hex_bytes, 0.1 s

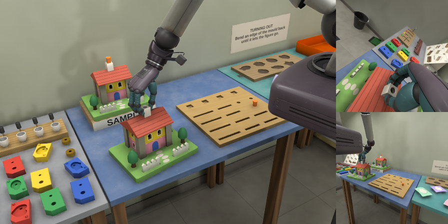R -95 520 872, 1 100 -1, -79 0 -61, 19, tips 15 30 124, 23 64 125, 5 64 125, -10 43 56, -22 41 51. Base. Camera 671, -2 52 85, 100 4 0

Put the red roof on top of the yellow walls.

800800800800800800C767F47E380180481B7F4805828801800800800800800800800800800
